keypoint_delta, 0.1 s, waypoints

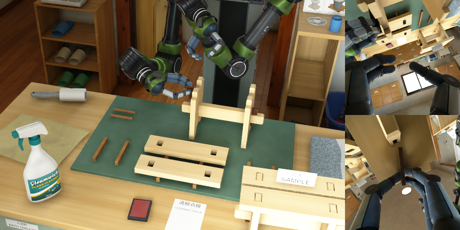R 70 875 1395, 98 18 -13, 18 -31 93, 2, tips 0 -9 145, 12 10 146, -12 9 146. L 119 755 1400, -5 64 -77, 85 -38 -37, 25, tips 0 22 129, 12 -20 130, -12 -21 130. Base. Camera 1058, 1 58 82, 100 -2 0

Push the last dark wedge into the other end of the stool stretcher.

R501503499501498505499501497t500524487i500479489m500476487 L500500500496502502504498498t500500500i500500500m500500500 B500500500
